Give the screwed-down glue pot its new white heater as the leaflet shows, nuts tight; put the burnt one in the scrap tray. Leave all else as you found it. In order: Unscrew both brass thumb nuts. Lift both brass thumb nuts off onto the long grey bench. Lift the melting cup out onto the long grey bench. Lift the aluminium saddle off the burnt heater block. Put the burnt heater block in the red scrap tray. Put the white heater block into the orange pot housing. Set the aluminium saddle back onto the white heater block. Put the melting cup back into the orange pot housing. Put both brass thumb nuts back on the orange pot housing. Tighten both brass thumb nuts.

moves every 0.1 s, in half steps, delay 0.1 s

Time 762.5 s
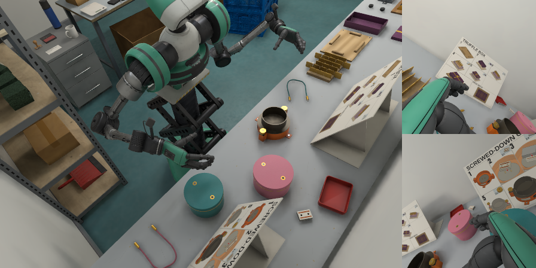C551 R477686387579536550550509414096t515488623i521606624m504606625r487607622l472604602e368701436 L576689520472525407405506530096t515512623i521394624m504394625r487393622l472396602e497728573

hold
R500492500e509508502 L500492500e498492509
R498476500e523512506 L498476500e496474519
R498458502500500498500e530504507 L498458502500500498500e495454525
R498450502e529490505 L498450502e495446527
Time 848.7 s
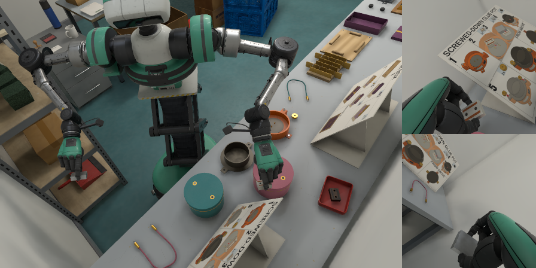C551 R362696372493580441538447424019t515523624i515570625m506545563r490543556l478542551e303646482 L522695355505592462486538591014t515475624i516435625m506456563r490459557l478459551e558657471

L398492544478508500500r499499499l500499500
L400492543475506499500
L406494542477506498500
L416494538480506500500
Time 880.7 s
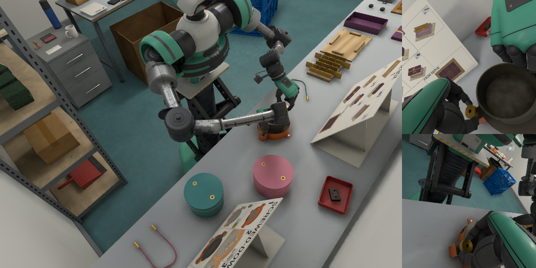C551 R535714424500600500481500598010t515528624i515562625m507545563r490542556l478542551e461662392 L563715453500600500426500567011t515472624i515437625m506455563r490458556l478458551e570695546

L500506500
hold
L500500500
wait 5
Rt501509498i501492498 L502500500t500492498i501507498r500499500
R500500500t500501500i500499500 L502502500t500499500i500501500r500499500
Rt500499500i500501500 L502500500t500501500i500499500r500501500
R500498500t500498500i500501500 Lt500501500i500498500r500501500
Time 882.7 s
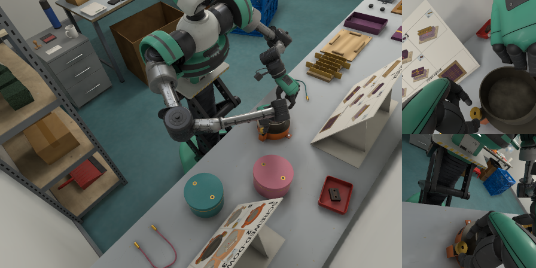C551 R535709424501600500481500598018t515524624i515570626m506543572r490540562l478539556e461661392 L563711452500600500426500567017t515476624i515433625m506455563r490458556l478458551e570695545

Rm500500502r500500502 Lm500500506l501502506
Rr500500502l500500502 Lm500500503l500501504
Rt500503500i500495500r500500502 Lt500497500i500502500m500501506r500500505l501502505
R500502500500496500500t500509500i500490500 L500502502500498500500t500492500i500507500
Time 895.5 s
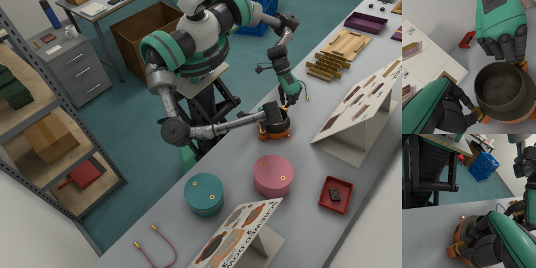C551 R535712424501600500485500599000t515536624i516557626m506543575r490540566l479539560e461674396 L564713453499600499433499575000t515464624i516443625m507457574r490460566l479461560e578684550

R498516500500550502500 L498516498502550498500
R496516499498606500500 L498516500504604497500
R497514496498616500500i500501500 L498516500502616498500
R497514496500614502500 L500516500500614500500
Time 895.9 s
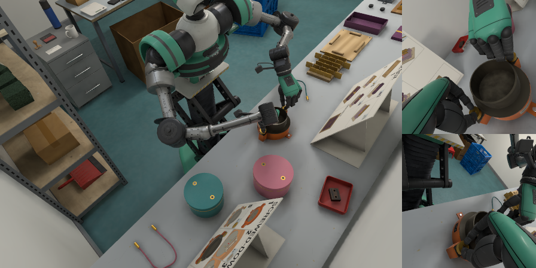C551 R535712424501600499529501596000t513535625i516556625m506543575r490540566l479539560e453676395 L563713453500600500471500596000t515463624i516443625m507457574r490460566l479461560e579680555

R497514496502612502500t503502500i500502501e409496493 L500514500500610500500i500499501
R495514497502610500500 L500514500500608500500
R496514499500610500500 L500516500500610500500t499500501i499499501
R496516499500610502500 L500516500502612500500
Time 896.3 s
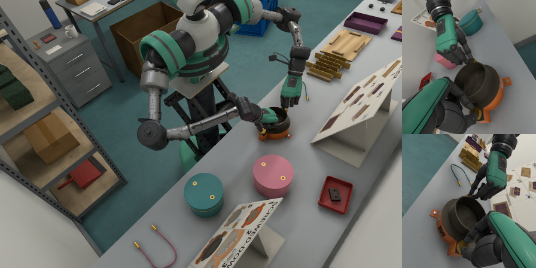C551 R535712424501600499588500547000t515537624i516558626m506543575r490540566l479539560e435676394 L563713453501600499547500588000t515464624i516444625m507457574r490460566l479461560e581674557

R498516498502614502500 L502516500502616500500
R498516498502618502500 L502516498502620500500i499498501
R498512500500622502500t501499500i500498499 L502512498500622500500e502490392
R500504500500614502500 L502506498502614500500i499497500e497480399
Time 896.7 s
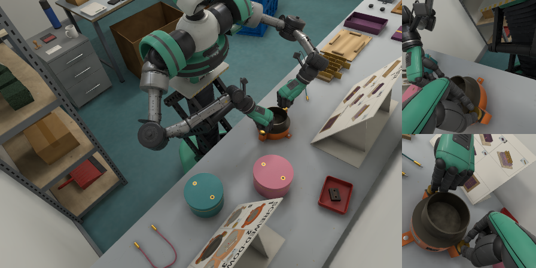C551 R535712424501600500595499468000t516538624i516560626m506543575r490540566l479539560e434680396 L563713453501600499597500526000t516464625i516444626m507457574r490460566l479461560e582676540

R500494500500536502500t500498500i500497499 L502496498502536502500t498500499
R498484500498444502500t499499500 L500486498502444502500
R496482501498392500500i500497499 L498482502500394500500t500500499i500499500
R496488503500382500500t499500500i500499500 L497488505500382500500i500501500
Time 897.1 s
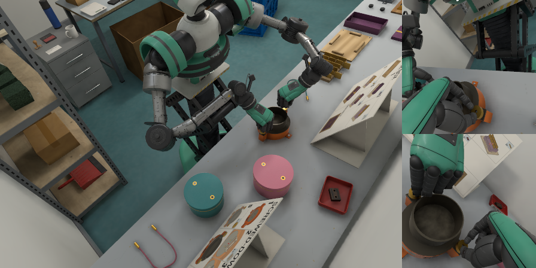C551 R535711424499600499593501463000t516536624i516557625m506543575r490540566l479539560e439683397 L563711452500600500598500522000t514463624i516441626m507457574r490460566l479461560e583674533

R500494500502384500500i500501500e474456481 L499496504500382500500t501500500
R504496497502386500500i500501500 L502500500500386502500
R503498495504388497500 L502500498498388502500e489494569
R504498499504388499500 L500500498498388500500e478528545
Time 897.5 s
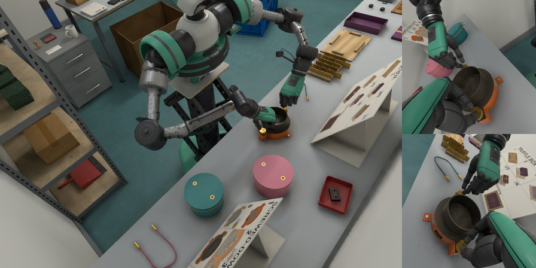C551 R535710424499600498590502544000t515536624i516557625m506543575r490540566l479539560e433674393 L564711453500600501549499587000t515464624i516442626m507457574r490460566l479461560e582673553

R502498502502384500500 L500498500500386500500e464564515
R501498504502380500500 L500500502500380500500
R502504502502376502500e606490512 L504504499500376498500
R502518502500374502500 L502516500500374498500
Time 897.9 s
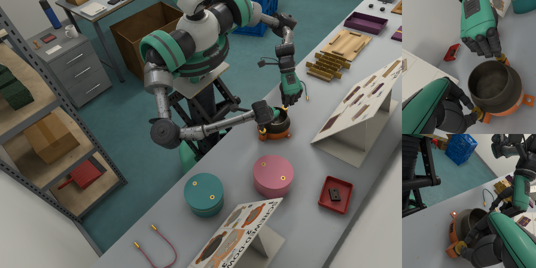C551 R535710424501600499527500596000t515536624i516557625m506543575r490540566l479539560e447674394 L564711453499600500468499595000t515463624i516442626m507457574r490460566l479461560e577682557

R502522500500420502500 L502520500500420498500
R500518500500514502500e487504498 L500518498502514498500
R496514499498588500500e421508482 L498514500504588497500
R498514498498618500500e393510482 L498516500502616498500
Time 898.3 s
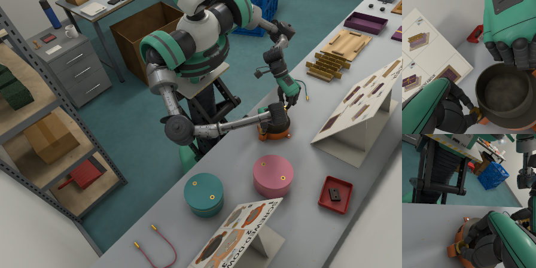C551 R535713424501600499510500599000t514536624i516557625m506543575r490540566l479539560e454674394 L563713453500600500454500589000t517462623i516441626m507457574r490460566l479461560e575686554

R497514496500620502500i500500501e394506488 L502514500500620498500t498502501
R497514496502618502500t502501500e405498494 L502514500500618500500t498503501i500502499e512476510
R497514496502616500500 L502514500500614500500t497504501
R497516496500612500500 L502514498498612500500t496505502
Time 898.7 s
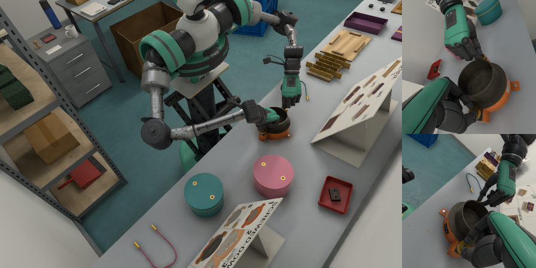C551 R535712424501600499581500558000t515536624i516558626m506543575r490540566l479539560e435673393 L563713453500600500534499594000t517461623i516442626m507457574r490460566l479461560e579679556

R496516499500610502500 L504514497498612500500t496506502i500502500
R498516498502610502500t501501500 L504514497500612500500i500502500
R498516498502614502500 L502516498500614500500t495506502i500501500
R497512496500618502500t501500500i500498499 L501512496500618500500t495507502e505488397
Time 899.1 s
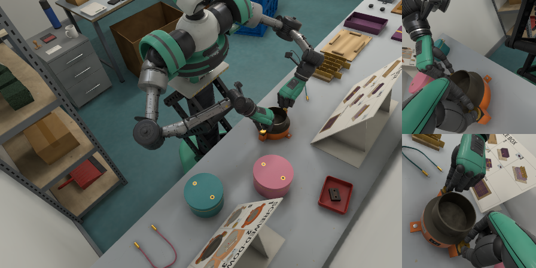C551 R535713424501600500599499484000t516537624i516559626m506543575r490540566l479539560e433676394 L563713453501600499591500542000t517461624i516443626m507457574r490460566l479461560e580680541

R500508498500622502500i500497499 L501508496500622500500t494507502e504476391
R500498498500564502500t500499500 L503498495500564500500t494507501i500499500e510468443
R498486498498468502500i500496499 L501488496502470502500t494507501
R498482500498402502500t499499500i500496499 L500482500500404502500t497504500e510492586
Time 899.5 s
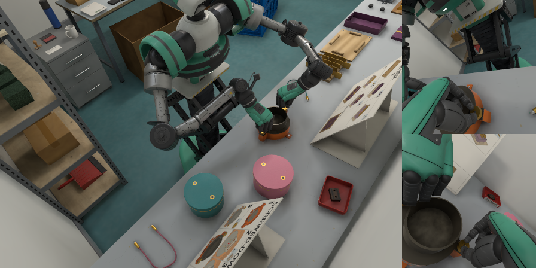C551 R535712423500600500586500449000t516536624i516558626m506543575r490540566l479539560e440681396 L564712452501600500600499505003t512467625i516443625m507457574r490460566l479461560e582675531

R496486503500382500500t499500500 L497486505500384502500t503498499e504494607
R498492502502384498500i500501500e461444479 L499494504500384500500t504496499e499490604
R502496500502392498500e490448480 L500500500498390502500t503496499
R503498495502396500500 L500500498498394502500
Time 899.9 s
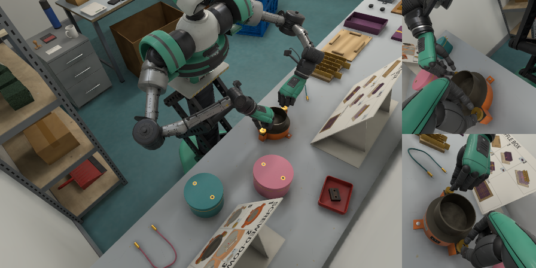C551 R534710424499600499598501519000t515536624i516556625m506543575r490540566l479539560e432672393 L563710453501600501571499570001t514466625i516443625m507457574r490460566l479461560e583674547

R504498497502396500500 L500500500500396500500
R502498502504392499500 L500500500500394500500
R502498502502390500500 L500498500498392500500
R502500502502388502500 L500500500500388500500
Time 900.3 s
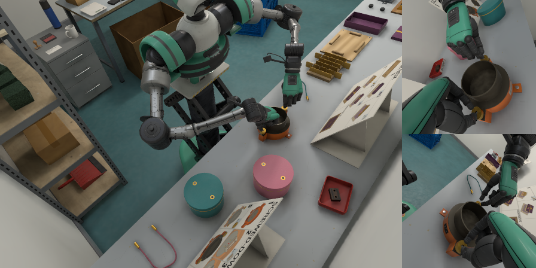C551 R535710424500600499558501581000t515536624i516557625m506543575r490540566l479539560e439670391 L564711453499600501503499600000t515464624i516443625m507457574r490460566l479461560e582672558

R502508502500384502500 L502508500500384498500
R502518502500380502500e608492524 L502518500500380498500
R500518502500408502500 L500518500500406498500
R500508502498454502500 L498508500502454498500
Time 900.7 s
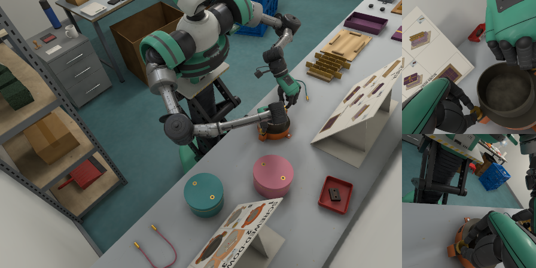C551 R535712424501600500480500598000t515536624i516557625m506543575r490540566l479539560e459670394 L564713453499600499429500570000t515464624i516443625m507457574r490460566l479461560e580680550

hold
hold
R498504498500508502500 L500506500502508500500
R498510498500550500500 L502510500502550500500
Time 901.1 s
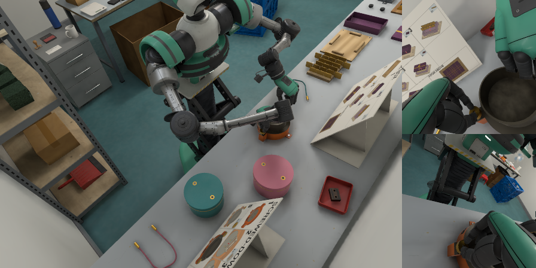C551 R535713424500600500471500596000t515536624i516557625m506543575r490540566l479539560e464670396 L564713453500600499423501563000t515464624i516443625m507457574r490460566l479461560e578683546

R498514498498596500500 L500514500502594500500
R498516498498614500500 L498516500502612500500
R497516496500612502500e399502485 L498516500502612500500e512444551
R497514494500610502500t502502500e406492487 L500516500502610500500e513454524
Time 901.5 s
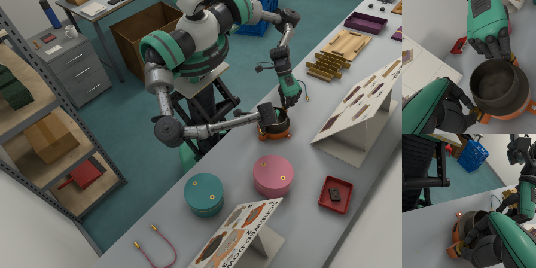C551 R535713425501600499532501595000t513535624i516556625m506543575r490540566l479539560e451672393 L563713453500600499473501596000t514464624i516443625m507457574r490460566l479461560e580677556

R495514495500608500500t503502500i500501501 L500514502500606500500t502500500
R495516497502606500500 L500514502500606500500
R496516499502606500500e450528514 L500514500502608500500
R496516501500608502500t502500500e471564530 L500516500502610500500t501500501
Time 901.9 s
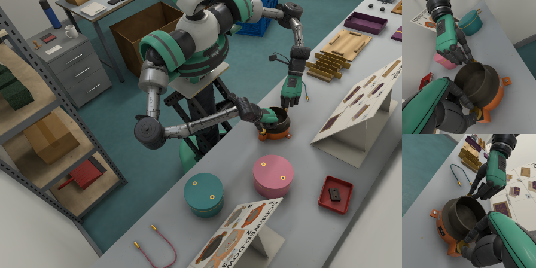C551 R535713424501600499592499538000t515537624i516558626m506543575r490540566l479539560e432672392 L563713453501600499555500583000t516464624i516443625m507457574r490460566l479461560e583671554

R496516501500614502500e498572533 L500516500502616500500
R498516498500620502500i500499500 L500514500502620500500
R498512498500622502500 L500512498502624502500e499500388
R498506498500614502500t500499500i500498499 L500506498502614502500t499501500e494486395
